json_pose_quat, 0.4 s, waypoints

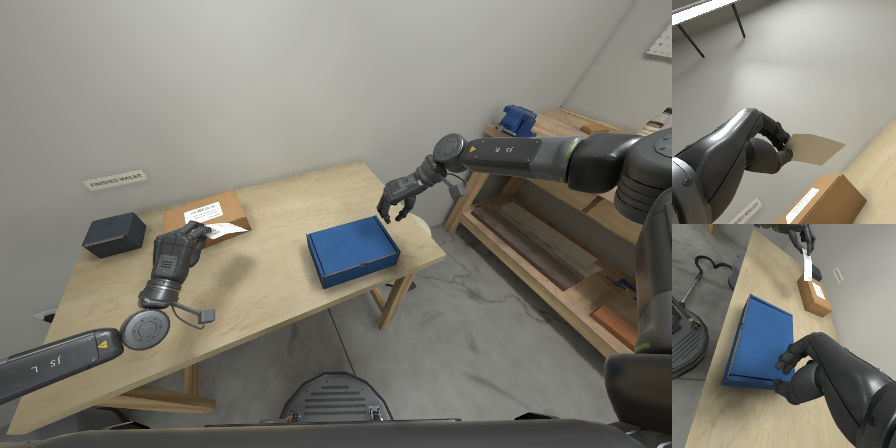R 511 -173 1013, 0 0 -100, 2 100 0, 13, tips 15 33 124, 24 61 126, 7 61 126, -10 40 66, -21 39 60. L 430 319 1052, 92 0 -39, -38 20 -90, 0, tips 15 -43 123, 23 -54 125, 6 -53 124, -10 -43 56, -22 -42 51. Base. Head -1 48. Camera 70 0 1479, 67 -1 -74, -2 -100 0
{"right": {"position": [0.511, -0.173, 1.013], "rotation": [0.000, 0.008, 1.000, 0.001], "gripper": 0.013, "thumb": [0.015, 0.033, 0.124], "index": [0.024, 0.061, 0.126], "middle": [0.007, 0.061, 0.126], "ring": [-0.010, 0.040, 0.066], "little": [-0.021, 0.039, 0.060]}, "left": {"position": [0.430, 0.319, 1.052], "rotation": [0.427, -0.527, 0.645, -0.352], "gripper": 0.000, "thumb": [0.015, -0.043, 0.123], "index": [0.023, -0.054, 0.125], "middle": [0.006, -0.053, 0.124], "ring": [-0.010, -0.043, 0.056], "little": [-0.022, -0.042, 0.051]}, "base": [0.000, 0.000, 0.000], "head": [-0.018, 0.837]}

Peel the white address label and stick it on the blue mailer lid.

{"right": {"thumb": [0.015, 0.032, 0.124], "index": [0.024, 0.061, 0.125], "middle": [0.006, 0.061, 0.126], "ring": [-0.010, 0.040, 0.065], "little": [-0.021, 0.039, 0.059]}, "left": {"position": [0.439, 0.199, 1.052], "rotation": [0.369, -0.424, 0.716, -0.413], "thumb": [0.017, -0.053, 0.120], "index": [0.022, -0.048, 0.123], "middle": [0.006, -0.048, 0.122], "little": [-0.021, -0.042, 0.051]}}
